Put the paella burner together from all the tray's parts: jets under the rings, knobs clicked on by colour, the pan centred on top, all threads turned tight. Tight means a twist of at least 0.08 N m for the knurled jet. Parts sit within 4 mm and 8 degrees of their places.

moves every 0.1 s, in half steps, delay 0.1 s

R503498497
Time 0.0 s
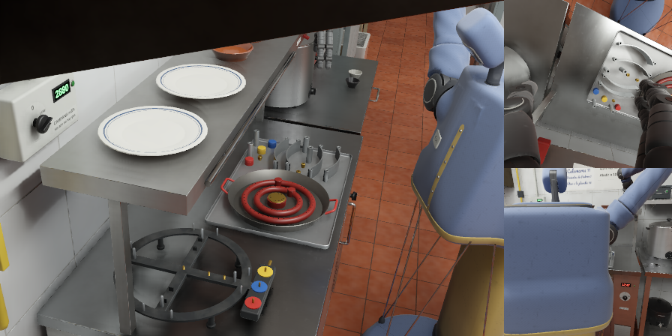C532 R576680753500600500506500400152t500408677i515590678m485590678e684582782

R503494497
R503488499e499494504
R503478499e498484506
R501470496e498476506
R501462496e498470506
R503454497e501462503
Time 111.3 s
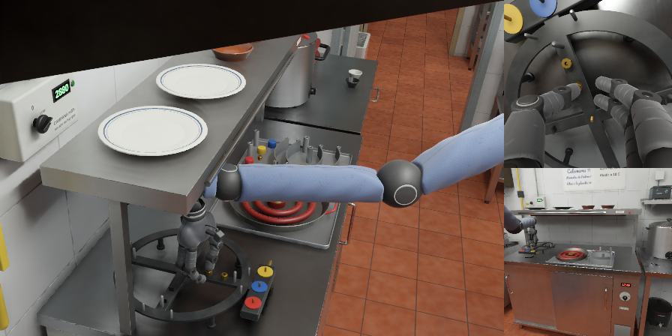C532 R482750529512599501421510439022t500477676i515521678m485521678e605685539

R495506515513620505500
R499506519513620505500
R504504518515620505500t500512497
R508504518516620504500
R513504517516620504500
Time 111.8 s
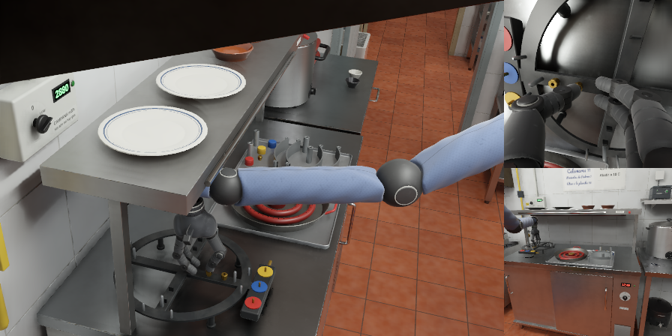C532 R481750534512599500409511541020t500478676i515521678m485521678e604685539

R515504516516622504500
R520504516518620502500
R523502513519620501500
R522500510516606502500t500508498
R516492508510562502500t500507498
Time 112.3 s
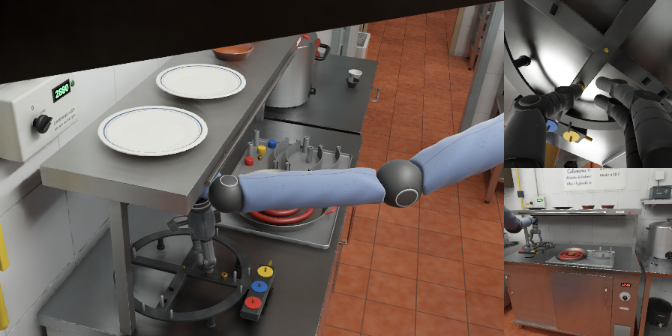C532 R485750536511599499493502600018t500480676i515521678m485521678e604685538

R508486501508524503500t500507498
R497488484504506512500t500507498
R493492472501502520500
R497504478501500515500t500502499
R502512490t500494501
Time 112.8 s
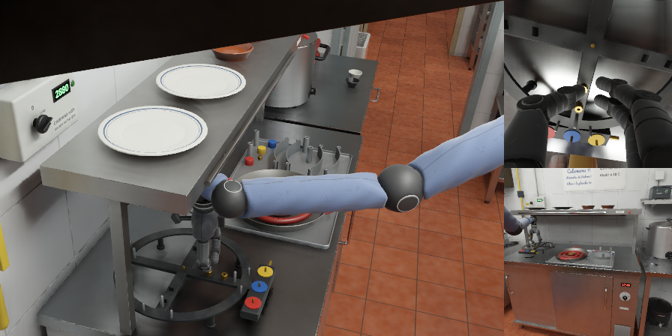C532 R484749533501600499511500599013t500486675i515521678m485521678e608690537

R503520497t500492502
R503516499
R503506499
hold
hold
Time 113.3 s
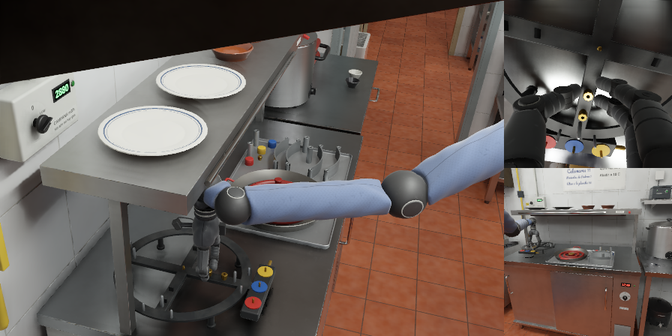C532 R484753532500600500511500599020t500478677i515521678m485521678e608691535

hold
Ri500501500
R504496501
R503496503
R501496503
R502496501
